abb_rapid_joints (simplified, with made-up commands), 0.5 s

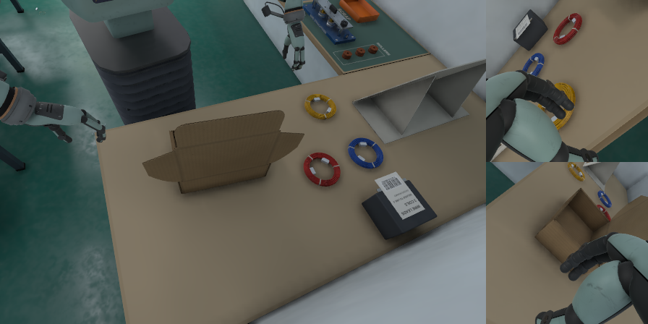R joints 31 64 -10 117 121 -95 0, 425 -254 155, 0 0 -100, 34 94 0, 48, tips 13 9 104, 18 70 105, 4 70 105. L joints -24 90 14 130 70 -51 54, 378 385 98, 1 0 -100, -99 10 -1, 48, tips 12 -9 105, 18 -70 105, 4 -69 105. Torso joints 229. Base. Camera 851 -174 628, -37 35 -86, 54 83 10
T_ROB_R: MoveAbsJ [31.4,64.4,-9.8,116.7,121.4,-95.2,0.4], v10, fine, tool0;
T_ROB_R: g_MoveTo 48.5;
T_ROB_R: Set_thumb [12.8,8.8,104.5];
T_ROB_R: Set_index [17.6,69.7,105.5];
T_ROB_R: Set_middle [3.7,70.0,105.1];
T_ROB_L: MoveAbsJ [-24.1,89.5,14.0,129.5,70.0,-50.8,53.8], v10, fine, tool0;
T_ROB_L: g_MoveTo 48.3;
T_ROB_L: Set_thumb [12.3,-8.6,104.6];
T_ROB_L: Set_index [17.9,-69.6,105.2];
T_ROB_L: Set_middle [3.7,-69.4,105.0];
Set_torso [228.7];
Set_base [0.0,0.0,0.0];

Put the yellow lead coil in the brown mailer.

T_ROB_R: MoveAbsJ [30.9,64.5,-9.3,116.6,121.6,-95.1,-0.2], v80, fine, tool0;
T_ROB_R: g_MoveTo 48.0;
T_ROB_R: Set_thumb [12.9,9.1,104.1];
T_ROB_R: Set_index [17.6,69.4,105.4];
T_ROB_R: Set_middle [3.7,70.3,104.9];
T_ROB_L: MoveAbsJ [-23.9,89.7,14.0,130.0,69.8,-51.3,54.6], v300, fine, tool0;
T_ROB_L: g_MoveTo 48.4;
T_ROB_L: Set_thumb [12.6,-9.2,104.6];
T_ROB_L: Set_middle [3.8,-69.6,105.0];
Set_base [62.8,115.0,-12.4];
